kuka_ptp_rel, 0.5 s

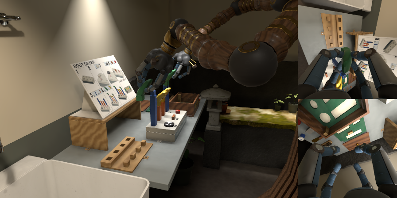R joints 71 93 -120 118 40 -56 60, 680 -457 269, 51 -18 -84, 85 21 48, 70, tips 0 -45 178, 45 0 179, 0 45 179, -45 0 179. L joints 58 60 -91 123 36 -86 -81, 703 198 329, 55 -4 -84, 65 65 39, 32, tips 0 26 178, 26 0 178, 1 -26 178, -27 1 178. Torso joints 543. Base. Camera 416 1149 555, 27 -92 -28, -96 -27 -3

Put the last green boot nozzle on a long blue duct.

R: PTP_REL {A1 0.05, A2 0.02, A3 0.01, A4 0.11, A5 -0.05, A6 -0.05, A7 0.05}
R: GRIP(69.7)
L: PTP_REL {A1 -15.99, A2 0.58, A3 4.13, A4 -0.67, A5 -1.53, A6 -8.84, A7 10.16}
L: GRIP(17.7)
